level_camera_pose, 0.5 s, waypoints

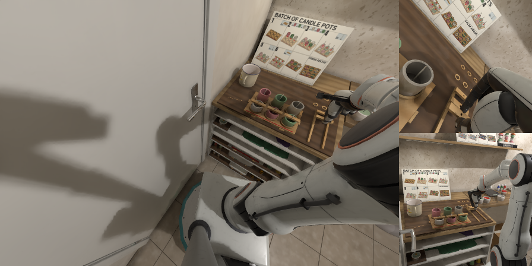R 606 507 388, 20 98 -7, 56 -6 83, 2, tips 22 49 176, 23 82 178, 9 62 97, -14 58 85, -30 57 77. Camera 578, 0 86 51, 100 0 0
R652627347520598493556494583002t500500500i500500500m500500500r500500500l500500500

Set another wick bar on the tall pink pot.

R633611360520598493556494583000t501506498i501496499m500501496r499502497l500501498
